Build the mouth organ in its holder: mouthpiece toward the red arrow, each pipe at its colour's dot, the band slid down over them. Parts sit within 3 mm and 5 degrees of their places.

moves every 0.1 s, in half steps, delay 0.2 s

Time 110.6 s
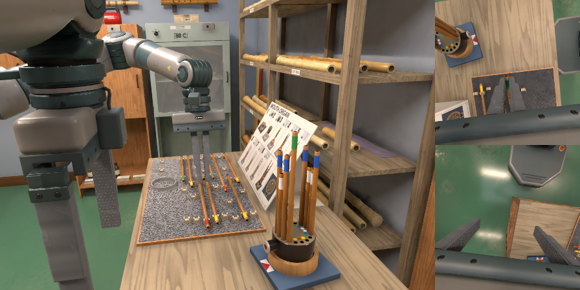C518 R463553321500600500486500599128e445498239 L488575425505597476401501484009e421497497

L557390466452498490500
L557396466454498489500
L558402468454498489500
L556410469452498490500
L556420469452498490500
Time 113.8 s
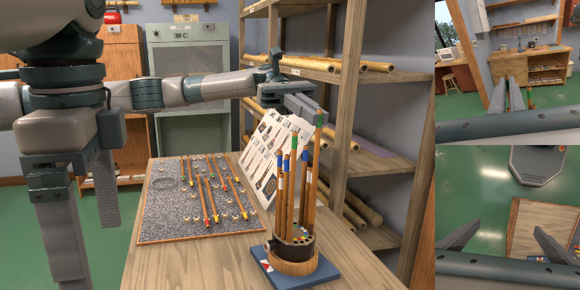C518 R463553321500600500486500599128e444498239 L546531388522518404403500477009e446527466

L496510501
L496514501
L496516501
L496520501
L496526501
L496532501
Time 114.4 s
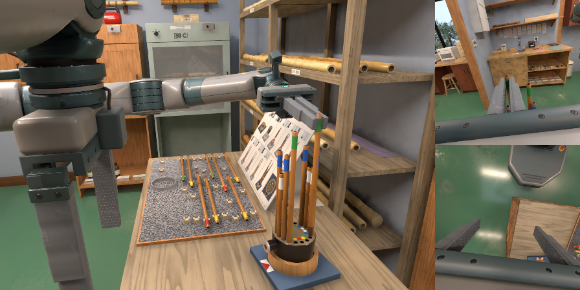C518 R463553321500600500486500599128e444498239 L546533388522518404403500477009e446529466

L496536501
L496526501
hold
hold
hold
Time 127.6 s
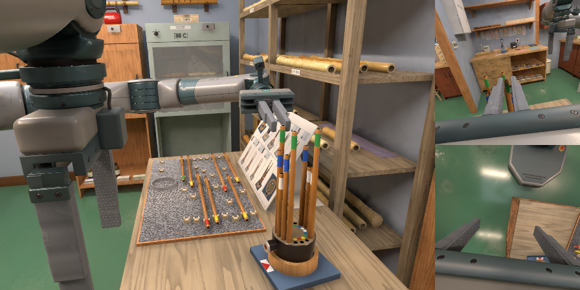C518 R463553321500600500486500599128e444498239 L529536400505519402400500495017e441529477

L430536605545498505500
L428546607547500504500e444448564
L428548607548500506500e441452558
L426550607548500506500e440456554
L427554609548498506500e443458550
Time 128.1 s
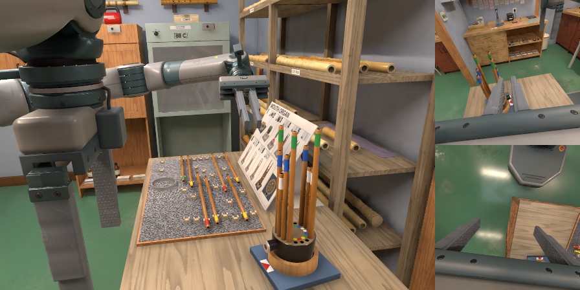C518 R463553321500600500486500599128e444498239 L516541421506547412400499493017e429519493

L427558609547498504500
L427562609547500504500
L427564609548500506500
L427568611548498506500
L427568611548498506500
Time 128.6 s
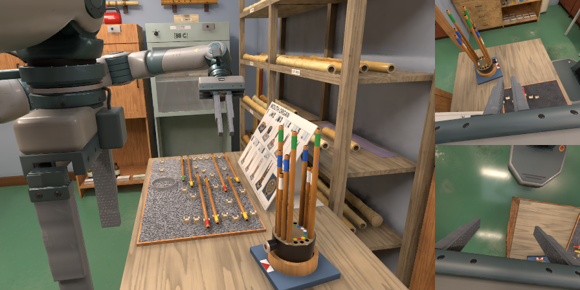C518 R463553321500600500486500599128e444498239 L501554445505575434400499491017e415510506

L429570609547498504500e450486530
L430572607546500507500e454488526
L430574605546500507500
L432576604546498507500
L432578604545498505500
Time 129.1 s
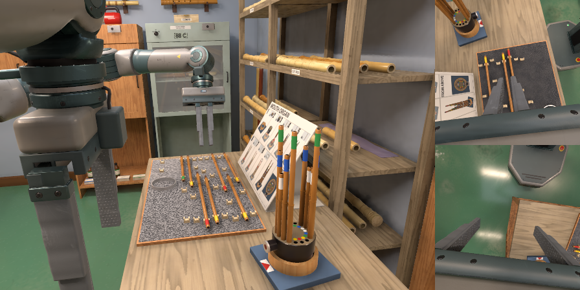C518 R463553321500600500486500599128e444498239 L486569469503593463401499489017e402507514

L434580602543498505500
L434580602541498505500
L435580600541498505500e464516518
L439580595541498503500e470516515
L442582589539500504500e478520512
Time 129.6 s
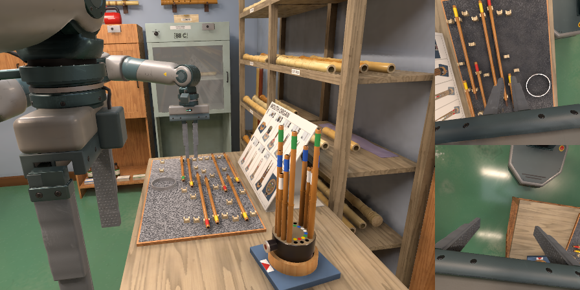C518 R463553321500600500486500599128e445498239 L472587491500600494401499487017e392510520

L455578570531500503500e487524508
L470572541519500503500e502522502
L486552516
L494528503
hold
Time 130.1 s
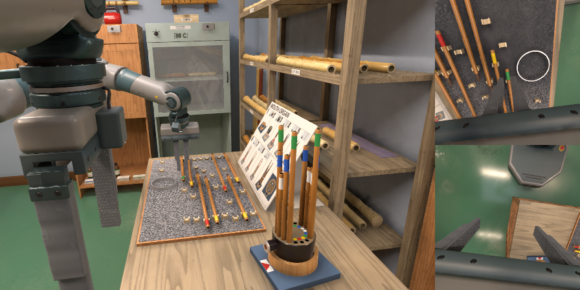C518 R463553321500600500486500599128e444498239 L463604507498599517401500486017e386514523

hold
hold
L500498500
L500500500
L500514498
L499530496
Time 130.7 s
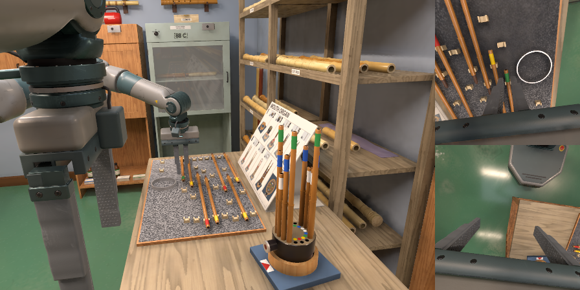C518 R463553321500600500486500599128e444498239 L462607507498598517401500486017e387515523

L499540496
L500540498
L498526498
hold
hold
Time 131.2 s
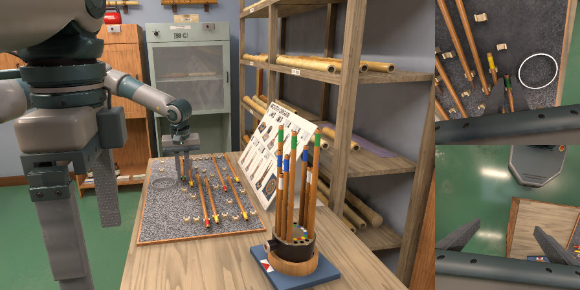C518 R463553321500600500486500599128e444498239 L463614507497598517401500486017e389518522

hold
L500498498
hold
hold
hold
L502496498
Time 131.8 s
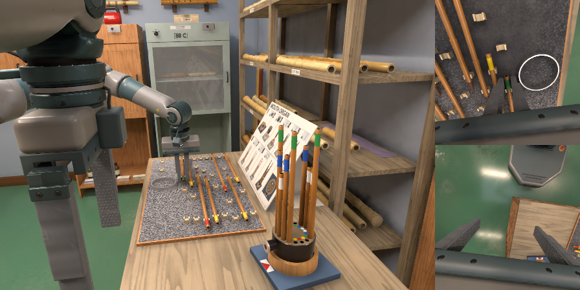C518 R463553321500600500486500599128e444498239 L463615507498598517401500486017e389518522

hold
hold
hold
hold
L498498498500500500483
hold
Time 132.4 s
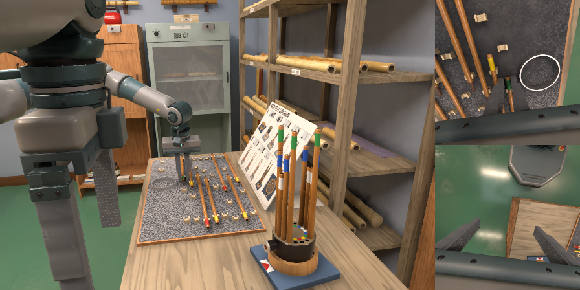C518 R463553321500600500486500599128e444498239 L463615507498598517401500486017e389518522

hold
hold
L499484496
L503462493498500498500
L515434479491500497500
L529414455481498497500
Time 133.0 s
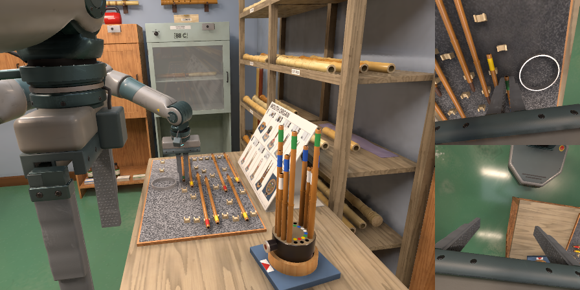C518 R463553321500600500486500599128e444498239 L463614507497599517401500486009e389518522

L546400434473498494500e518468489
L556396420466498493500e530464483
L561396415465498494500
L561396413463498494500
L563396413462500492500
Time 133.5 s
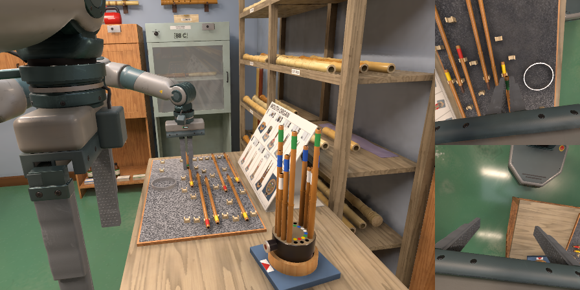C518 R463553321500600500486500599128e444498239 L470597497500600503401501485009e390513521

L563398413462500492500
L562398411462498492500
L564400408462498492500
L564400408460498490500
L566402408460498490500e548488470
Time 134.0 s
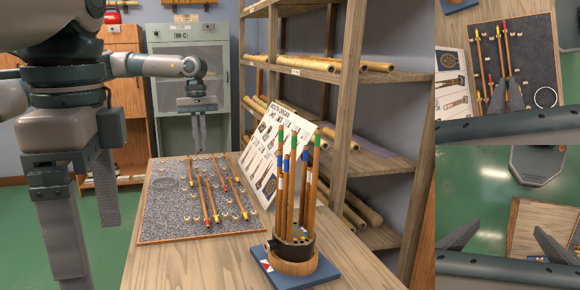C518 R463553321500600500486500599128e444498239 L484575478505597476401501484009e398508517

L566402408460498490500e549490468
L570402405458498491500e555492463
L571406403458498491500
L573410401456498491500
L573416399456498491500
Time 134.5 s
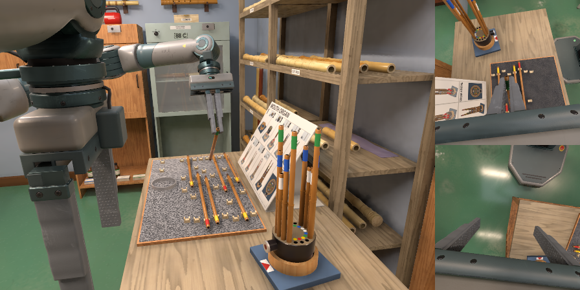C518 R463553321500600500486500599128e444498239 L498554459511585448402502482009e407505510

L574422397454496489500
L576430396452496490500
L578438396452496490500
L578450396452498490500
L578460398452498490500e563552437
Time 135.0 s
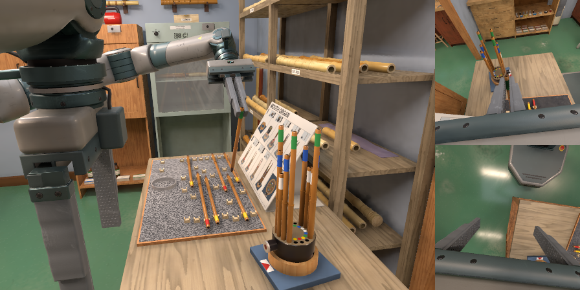C518 R463553321500600500486500599128e444498239 L514537437516563424402501480009e420508501

L577470400452496490500
L577476400452496490500
L570484409458496491500
L560492421470498493500
L545504442483498497500
